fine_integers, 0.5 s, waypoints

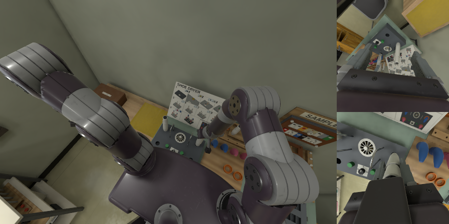R 364 -12 214, 23 13 -96, 49 -87 0, 35. L 144 436 353, 25 -37 -90, 82 57 -1, 94. Base. Camera 2 34 972, 47 24 -85, 45 -89 0
36415,-1200,21379,-29450,-7793,-3942,3467,14423,43620,35257,12552,24122,-3040,9400,0,0,0

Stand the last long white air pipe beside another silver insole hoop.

36471,-1029,20316,-29449,-7795,-3952,2484,14446,43602,35261,12554,24125,-3039,9400,4,1,0
